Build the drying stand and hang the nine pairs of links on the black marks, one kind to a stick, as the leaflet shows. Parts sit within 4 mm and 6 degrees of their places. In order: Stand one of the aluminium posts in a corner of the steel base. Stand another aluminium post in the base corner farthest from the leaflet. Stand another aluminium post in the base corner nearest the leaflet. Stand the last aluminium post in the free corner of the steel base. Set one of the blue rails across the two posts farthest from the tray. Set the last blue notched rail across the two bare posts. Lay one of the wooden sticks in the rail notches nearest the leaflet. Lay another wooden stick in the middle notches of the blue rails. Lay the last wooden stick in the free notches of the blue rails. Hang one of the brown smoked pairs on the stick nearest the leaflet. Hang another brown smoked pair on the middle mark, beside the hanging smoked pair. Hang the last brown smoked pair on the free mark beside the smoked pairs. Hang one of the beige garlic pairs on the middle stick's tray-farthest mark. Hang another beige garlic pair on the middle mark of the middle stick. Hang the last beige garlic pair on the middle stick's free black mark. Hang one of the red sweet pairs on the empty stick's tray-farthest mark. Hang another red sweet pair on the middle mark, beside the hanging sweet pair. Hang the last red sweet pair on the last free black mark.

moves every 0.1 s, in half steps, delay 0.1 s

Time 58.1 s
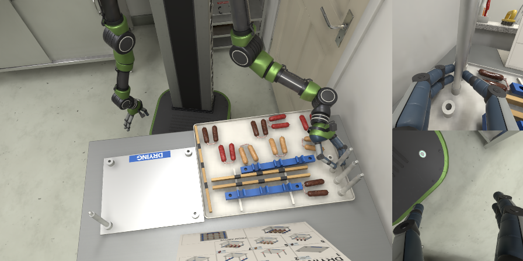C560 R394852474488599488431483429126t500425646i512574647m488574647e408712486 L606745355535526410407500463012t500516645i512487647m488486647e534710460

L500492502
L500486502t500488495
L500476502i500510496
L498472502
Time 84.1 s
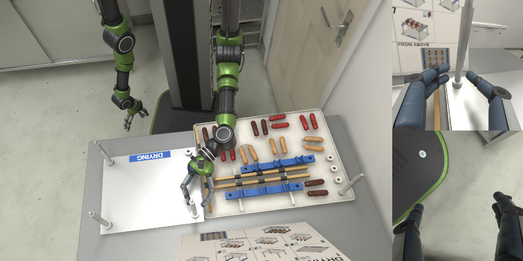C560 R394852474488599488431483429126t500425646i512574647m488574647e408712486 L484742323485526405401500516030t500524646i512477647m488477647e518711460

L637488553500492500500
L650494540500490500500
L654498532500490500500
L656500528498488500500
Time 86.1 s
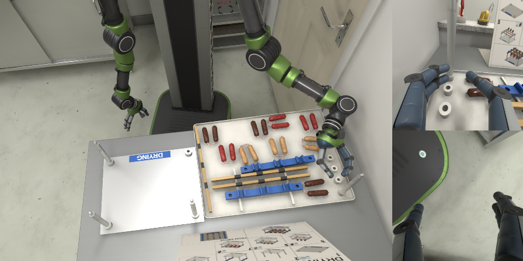C560 R394852474488599488431483429126t500425646i512574647m488574647e408712486 L603742345509526404400500491030t500524646i512477647m488477647e549704449

L508498502
hold
hold
hold
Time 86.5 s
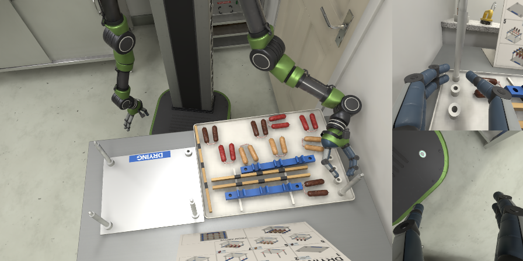C560 R394852474488599488431483429126t500425646i512574647m488574647e408712486 L608742345510526404401500490030t500524646i512477647m488477647e552703448

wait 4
L502506484
L504516466498500500500
L504516452
L503510452
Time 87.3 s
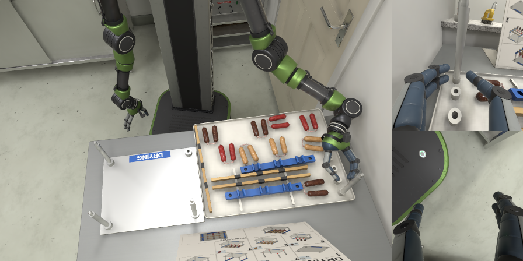C560 R394852474488599488431483429126t500425646i512574647m488574647e408712486 L608744341510526404401500490030t500524646i512477647m488477647e553702446

L504502462
L502498472
hold
L498496494
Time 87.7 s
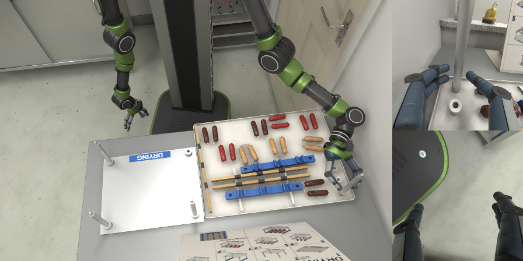C560 R394852473488599488431483429126t500425646i512574647m488574647e408712486 L609745335510526404401500490030t500524646i512477647m488477647e558698440

hold
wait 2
Lt500494500i500505500m500505500
hold
Lt500494500i500505500m500505500
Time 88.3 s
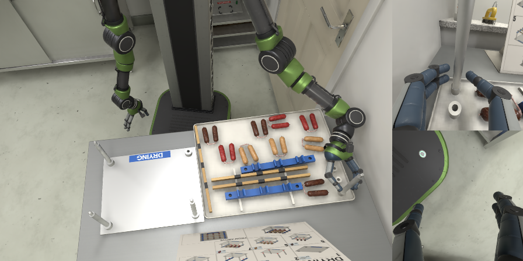C560 R394852474488599488431483429126t500425646i512574647m488574647e408712486 L609745334510526404401500490029t500523646i512478647m488478647e558697439

Lt500494500i500505500m500505500
Lt500494500i500505500m500505500
Lt500494500i500505500m500505500
Lt500499500i500502500m500505500
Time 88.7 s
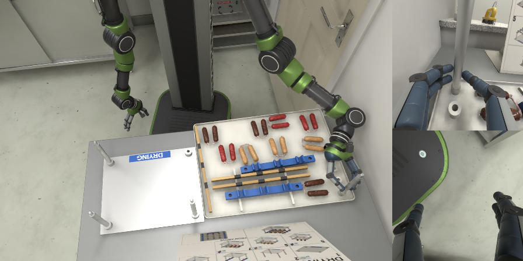C560 R394852474488599488431483429126t500425646i512574647m488574647e408712486 L609745334510526404401500490015t500515646i512484647m488484647e558697439

Lt500496498i500503499m500502499
Lt500491496i500506497m500506497
Lt500486494i500509496m500509496
L500488502t500486494i500510496m500510496
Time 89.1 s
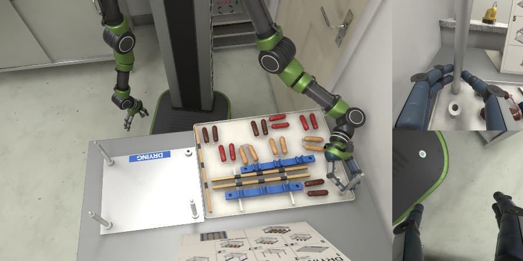C560 R394852474488599488431483429126t500425646i512574647m488574647e408712486 L609745334510526404401500490012t500514646i512485647m488485647e558697439

L500470502
L492446504
L478424508
L446420519
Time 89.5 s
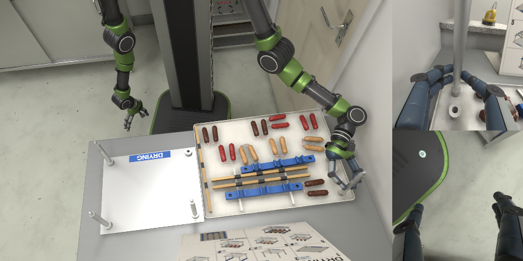C560 R394852473488599488431483429126t500425646i512574647m488574647e408712486 L609742334510526404401500490011t500513645i512486646m488486646e557699440

L410432531
L376452541
L360468545
L356476547
